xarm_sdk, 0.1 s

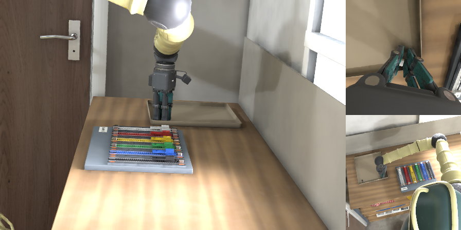R 694 -210 26, 0 0 -100, -84 -54 0, 11. Base. Camera -390 -1676 509, 59 77 -26, 80 -59 6
arm.set_servo_cartesian([693.8, -210.0, 26.1, -179.8, 0.0, -57.3])
arm.set_gripper_position(85)
base.move(0.0, 0.0, 0.0)

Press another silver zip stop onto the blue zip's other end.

arm.set_servo_cartesian([693.2, -209.8, 25.6, -179.8, 0.0, -57.3])
arm.set_gripper_position(2)
base.move(-0.1, 0.0, 0.0)
